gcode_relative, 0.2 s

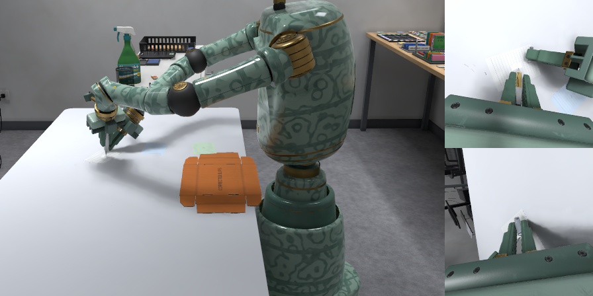R 665 -9 781, 64 31 -70, -54 -46 -70, 10. L 657 55 820, 16 -40 -90, -82 -56 10, 12. Base. Camera 307 1592 1405, -2 -93 -37, -100 2 0

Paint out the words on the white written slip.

T1 G91 G1 X0.0 Y0.0 Z0.0 A0.0 B0.0 C0.0 S0.4
T2 G91 G1 X2.7 Y5.7 Z-0.1 A0.0 B0.0 C0.0 S0.3
